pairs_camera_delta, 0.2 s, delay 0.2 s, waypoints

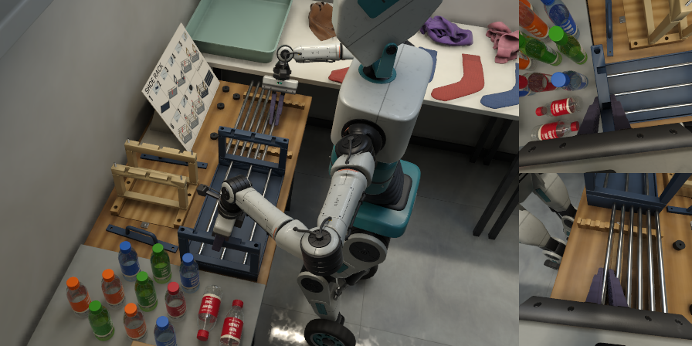R 56 -197 2085, -15 94 30, -98 -19 11, 12. L -118 198 1560, -24 61 76, 22 -72 65, 24. Base. Camera 2174, 4 -66 -75

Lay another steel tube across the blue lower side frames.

R: position x=+0 y=+0 z=+0 rotation rx=+0.1 ry=+0.3 rz=+0.4 grip=-12 | L: position x=+0 y=+1 z=+1 rotation rx=-0.1 ry=-0.1 rz=+0.1 grip=+13 | base forward=+0 left=+0 turn_left=+0.0
